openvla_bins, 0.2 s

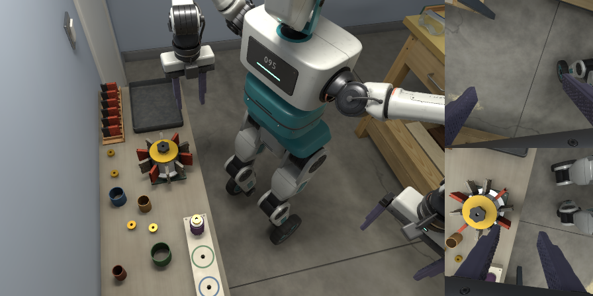R -92 -135 929, -3 60 80, 95 -24 21, 56. L 374 221 706, -4 60 80, -62 -64 45, 128. Base. Camera 1812, 4 -60 -80

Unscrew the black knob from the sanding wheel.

117 139 130 126 176 190 112 128 128 128 128 128 128 255 128 128 128
